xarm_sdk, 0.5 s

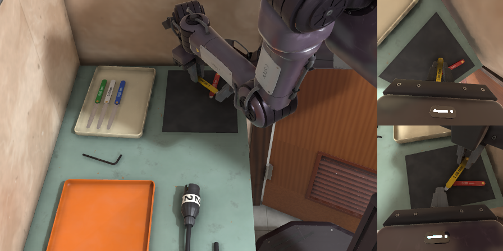R 417 141 39, 34 46 -82, 80 -59 0, 0. L 516 160 47, 3 -12 -99, 23 -97 12, 13. Base. Camera -348 613 895, 61 -30 -73, -46 -89 -3
right.set_servo_cartesian([416.7, 141.2, 39.0, 179.8, -35.2, 53.6])
right.set_gripper_position(0)
left.set_servo_cartesian([515.7, 159.9, 46.6, 173.2, 0.0, 13.5])
left.set_gripper_position(103)
base.move(0.0, 0.0, 0.0)

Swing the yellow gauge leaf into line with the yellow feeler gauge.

right.set_servo_cartesian([429.8, 110.5, 37.5, 179.8, -35.2, 53.6])
right.set_gripper_position(3)
left.set_servo_cartesian([515.1, 163.8, 47.3, 173.1, -0.1, -6.9])
left.set_gripper_position(75)
base.move(-0.1, 0.0, 0.0)
